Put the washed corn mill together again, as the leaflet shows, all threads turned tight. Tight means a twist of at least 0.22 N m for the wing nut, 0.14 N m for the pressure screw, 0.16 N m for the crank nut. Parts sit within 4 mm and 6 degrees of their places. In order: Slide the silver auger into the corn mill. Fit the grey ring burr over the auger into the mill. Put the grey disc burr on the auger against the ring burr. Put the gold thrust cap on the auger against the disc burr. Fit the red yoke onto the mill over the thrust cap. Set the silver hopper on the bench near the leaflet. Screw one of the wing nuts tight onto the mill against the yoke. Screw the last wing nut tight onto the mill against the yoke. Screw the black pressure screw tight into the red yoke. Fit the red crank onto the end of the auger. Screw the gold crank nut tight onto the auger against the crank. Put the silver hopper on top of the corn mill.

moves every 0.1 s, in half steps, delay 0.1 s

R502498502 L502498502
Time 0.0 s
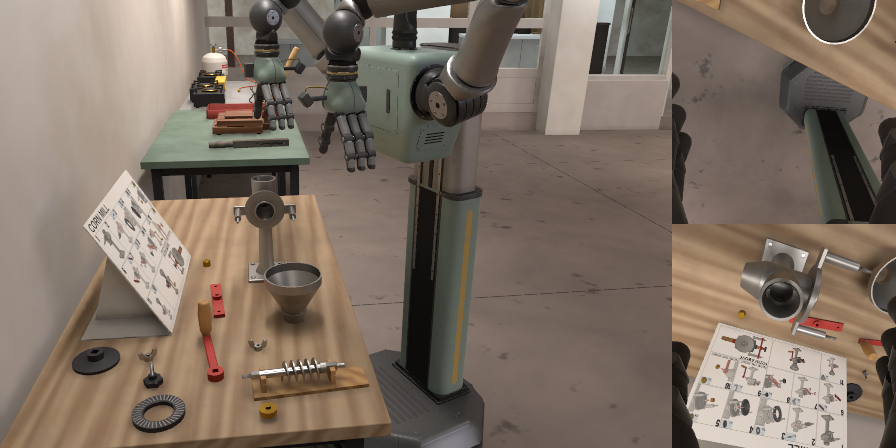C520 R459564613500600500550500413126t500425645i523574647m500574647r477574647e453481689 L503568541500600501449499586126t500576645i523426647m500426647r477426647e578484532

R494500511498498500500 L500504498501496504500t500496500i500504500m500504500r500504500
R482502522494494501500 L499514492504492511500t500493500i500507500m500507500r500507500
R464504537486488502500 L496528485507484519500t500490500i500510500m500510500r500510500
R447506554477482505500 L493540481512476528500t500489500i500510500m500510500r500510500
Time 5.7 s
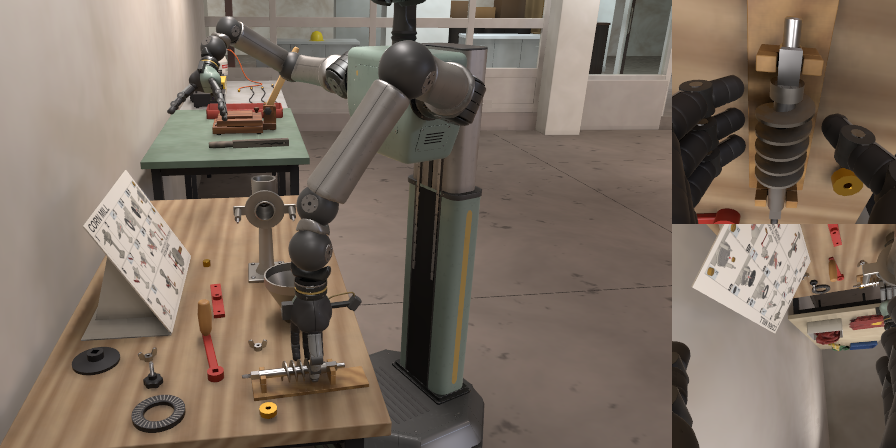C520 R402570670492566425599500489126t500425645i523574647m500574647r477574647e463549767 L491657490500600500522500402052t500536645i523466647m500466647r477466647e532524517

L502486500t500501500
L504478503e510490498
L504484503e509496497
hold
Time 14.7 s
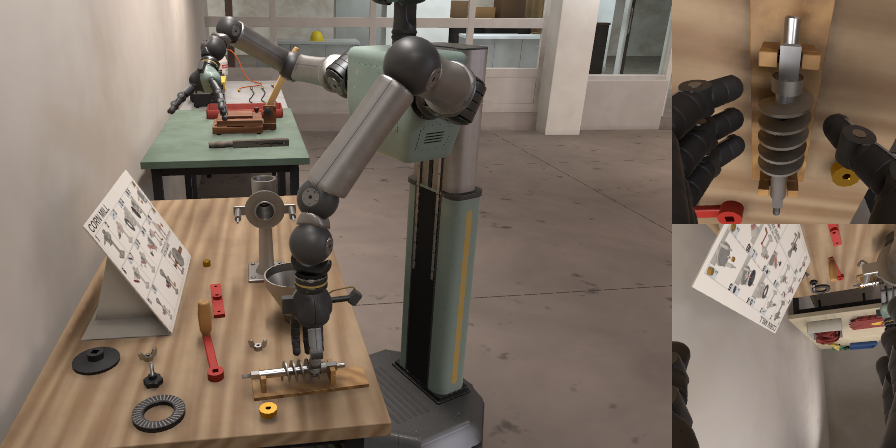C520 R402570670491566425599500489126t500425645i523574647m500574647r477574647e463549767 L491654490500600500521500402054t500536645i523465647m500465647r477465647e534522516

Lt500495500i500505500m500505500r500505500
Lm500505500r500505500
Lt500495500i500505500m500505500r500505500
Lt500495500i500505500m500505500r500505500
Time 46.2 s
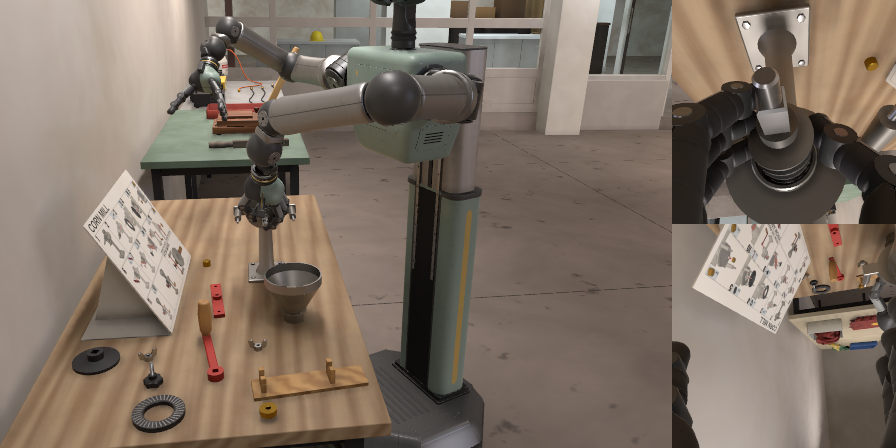C520 R402570670492566425599500489126t500425645i523574647m500574647r477574647e463549767 L457621590491586549401488502029t500523644i523492643m500476646r477476646e527536517

Lt500493498i500498502m500506499r500507498
Lt500501500i500494503m500499500r500499500
Li500494503
Lt500501500
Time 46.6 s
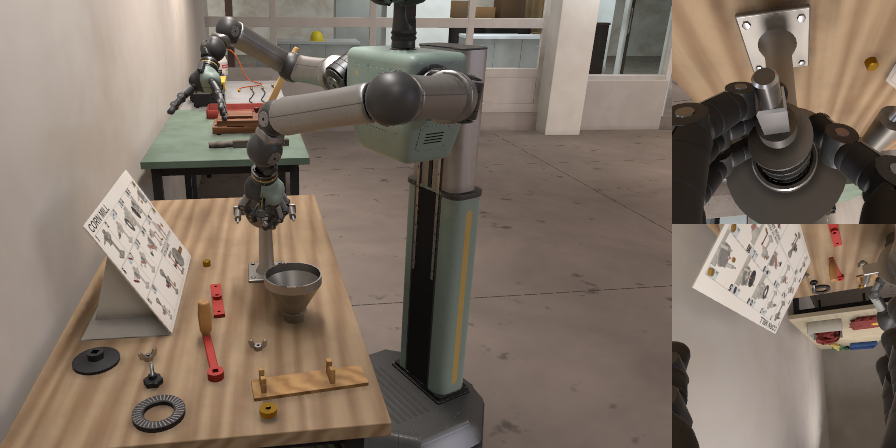C520 R402570670492566425599500489126t500425645i523574647m500574647r477574647e463549767 L457621590491586550401488502032t500524644i523492644m500474646r477474646e527536517

Li500496501m500500499r500500499
Lt500502500i500495501m500498500r500498500
Lt500507500i500488501m500493500r500493500
Lt500512500i500480501m500490500r500490500
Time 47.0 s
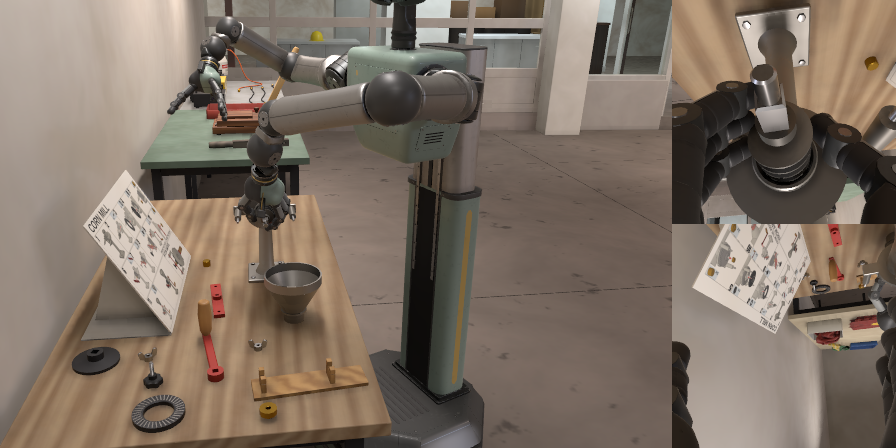C520 R402570670492566425599500489126t500425645i523574647m500574647r477574647e463549767 L457621590491586550401488502036t500526644i523486645m500473646r477473646e527536516

Lt500509500i500480500m500490500r500493500
Lt500505500i500484500m500496500r500498500
Li500494500m500500501
Li500500501m500503500
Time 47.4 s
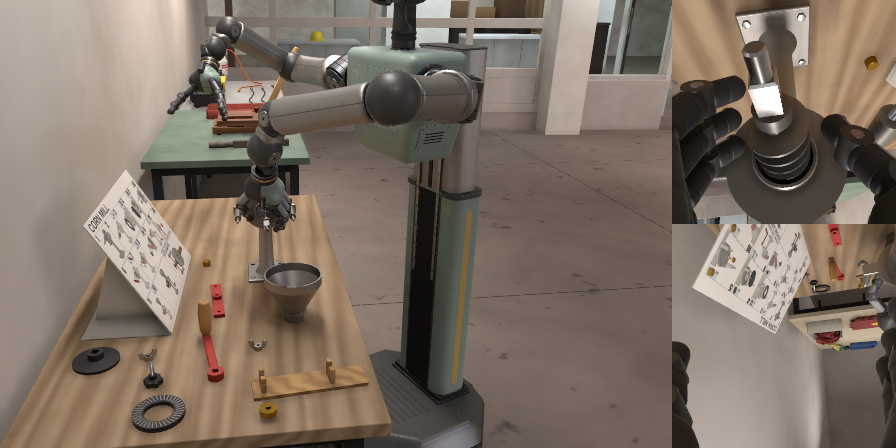C520 R402570670492566425599500489126t500425645i523574647m500574647r477574647e463549767 L457621590491586550401488502053t500535644i523465646m500464646r477466646e527536516

L505498493496496497500m500503500
L507496483493492495500
L511492469487486490500i500501500
L514492460482482485500t500499500i500502499m500501500r500501500
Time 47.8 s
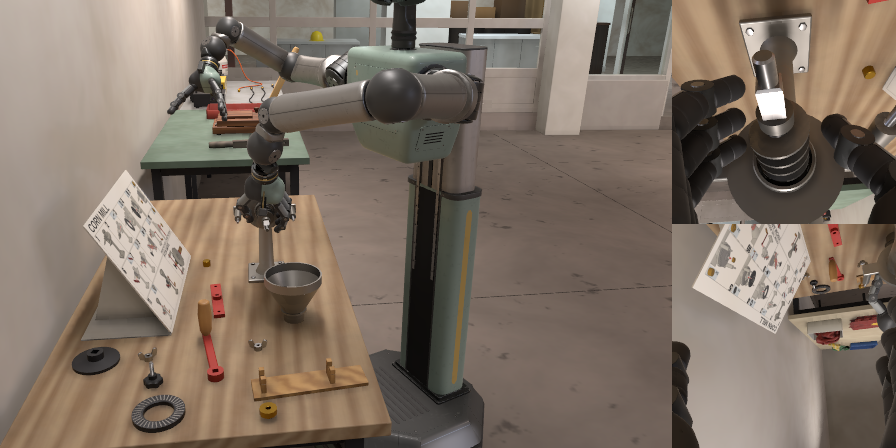C520 R402570670492566425599500489126t500425645i523574647m500574647r477574647e463549767 L457621587491588546400491498051t500535644i523466647m500466646r477466646e527535517

L515494458482484487500t500496500i500505499m500505500r500505500
L512496459485486490500t500492500i500505500m500508500r500508500
L509498467493492493500t500491500i500504500m500506500r500510500e499484504
L505500479496496497500t500496500i500504500m500505500r500505500
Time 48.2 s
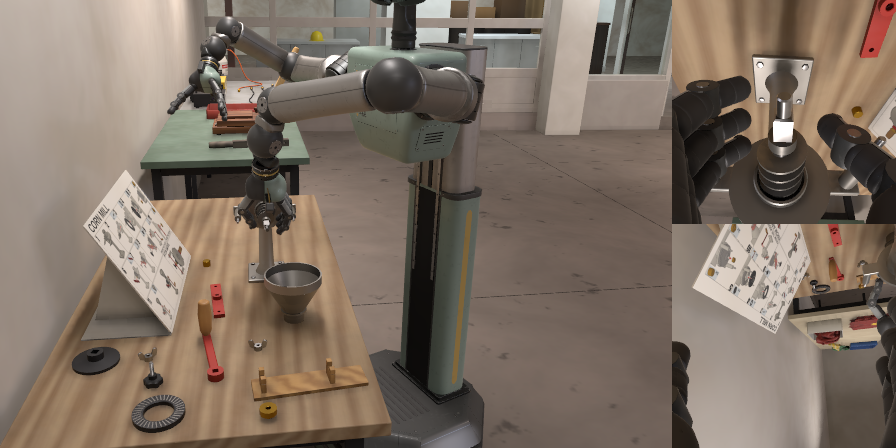C520 R402570670492566425599500489126t500425645i523574647m500574647r477574647e463549767 L460620578495594535401499487042t500531644i523471646m500471646r477471646e527531517

L504500490t500496500i500504500m500505500r500504500
L505500497t500497500i500504500
Lt500498500i500501500m500501500r500501500
Lt500491498i500504499m500504499r500505499
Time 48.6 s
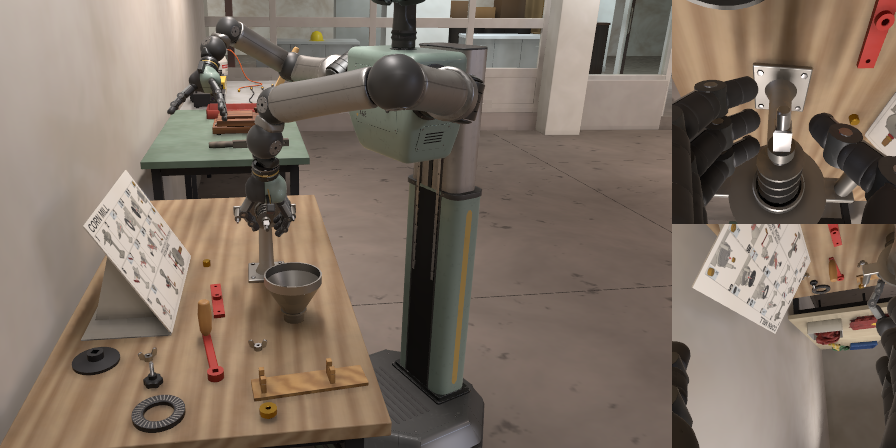C520 R402570670492566425599500489126t500425645i523574647m500574647r477574647e463549767 L460620576495594534401500486032t500526644i523475646m500477646r477476646e528529517

Lt500499500i500502500m500501500r500501500
L505502495t500496499i500503500m500503500r500502500
L505506493t500502502i500499501m500500501r500500501
L505504495t500498501i500503500m500503500r500503500
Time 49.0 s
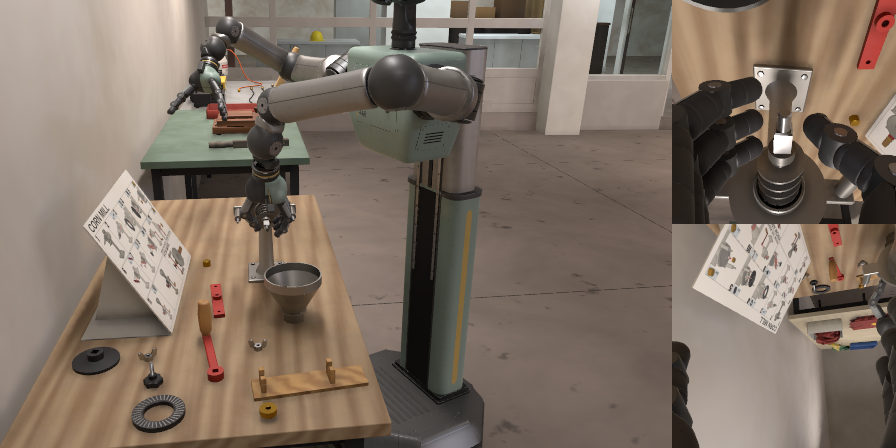C520 R402570670492566425599500489126t500425645i523574647m500574647r477574647e463549767 L460621576495594534401500486026t500522644i523477646m500478646r477479646e528529517

L503500496t500494501i500506500m500506500r500507500
Lt500490500i500510500m500510500r500510500
Lt500495500i500511500m500505500r500504500
Lt500495500i500504500m500505500r500505500
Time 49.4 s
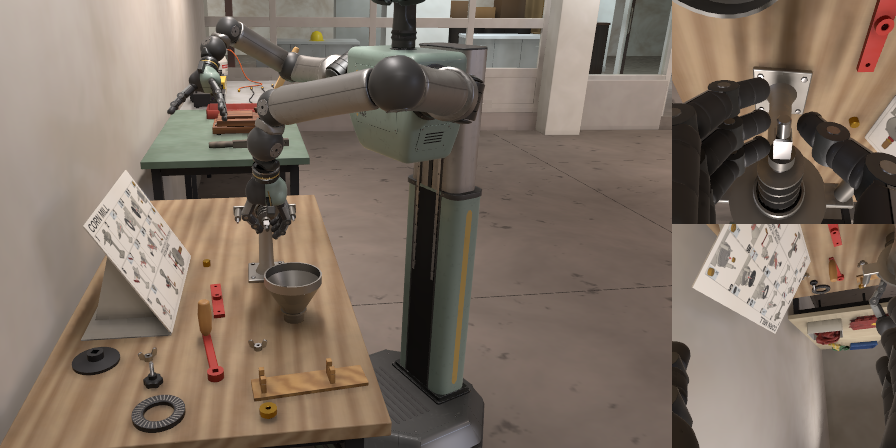C520 R402570670492566425599500489126t500425645i523574647m500574647r477574647e463549767 L460621575495594534401500486014t500517645i523483646m500485647r477485647e528530517

Lt500496500i500504500m500504500r500503500
Lt500495498i500501499m500503499r500503499
Lt500490496i500504498m500505498r500505498
Lt500486494i500506498m500507497r500508497
